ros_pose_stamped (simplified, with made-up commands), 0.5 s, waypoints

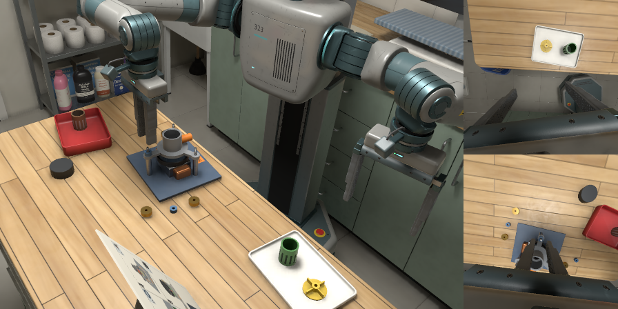R 610 -27 137, 1 0 -100, -21 -98 0, 29. L 500 519 168, 0 -1 -100, 0 -100 1, 128. Camera 1188 658 777, -63 -47 -62, -63 78 5
right_pose: {position: {x: 0.6103, y: -0.0271, z: 0.1365}, orientation: {x: -0.994, y: 0.107, z: -0.004, w: 0.000}}
right_gripper: {position: 0.0294}
left_pose: {position: {x: 0.5002, y: 0.5189, z: 0.1675}, orientation: {x: 1.000, y: 0.000, z: 0.001, w: 0.003}}
left_gripper: {position: 0.1280}

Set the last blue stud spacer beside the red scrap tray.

right_pose: {position: {x: 0.6103, y: -0.0276, z: 0.0904}, orientation: {x: -0.994, y: 0.107, z: -0.002, w: -0.001}}
left_pose: {position: {x: 0.5001, y: 0.5190, z: 0.1675}, orientation: {x: 1.000, y: -0.001, z: 0.001, w: 0.003}}
